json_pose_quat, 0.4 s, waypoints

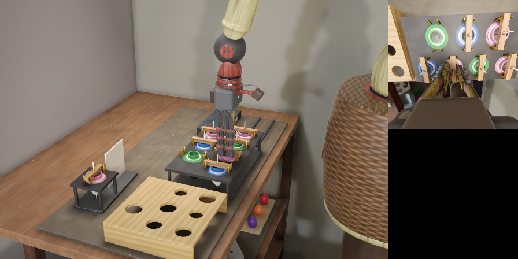R 453 65 113, -1 0 -100, 0 -100 0, 24. Base. Camera 89 1158 687, 36 -84 -41, -92 -39 0
{"arm": {"position": [0.453, 0.065, 0.113], "rotation": [0.000, 1.000, 0.000, -0.003], "gripper": 0.024}, "base": [0.000, 0.000, 0.000]}

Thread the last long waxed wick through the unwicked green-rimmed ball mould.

{"arm": {"position": [0.456, 0.058, 0.143], "rotation": [-0.001, 1.000, 0.000, -0.003]}}
